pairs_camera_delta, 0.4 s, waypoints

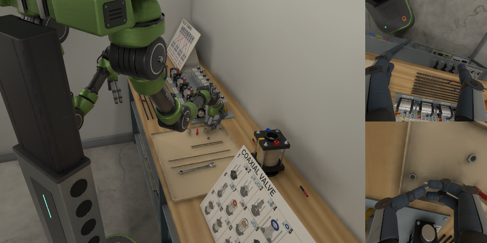R 164 30 1599, -1 83 55, -78 34 -53, 1, tips 0 -9 129, 12 11 132, -12 6 129. L -345 -138 1548, 0 83 55, -46 -49 74, 126, tips 0 75 145, 12 -74 147, -12 -74 147. Base. Camera 1780, 1 -83 -55

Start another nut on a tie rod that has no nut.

R: position x=+1 y=-18 z=-12 grip=-1 thumb thumb_x=+0 thumb_y=+2 thumb_z=-1 index index_x=+0 index_y=-4 index_z=-2 middle middle_x=+0 middle_y=+2 middle_z=+1 | L: position x=+0 y=+0 z=+0 rotation rx=+0.1 ry=+0.0 rz=+0.0 | base forward=+0 left=+0 turn_left=+0.0
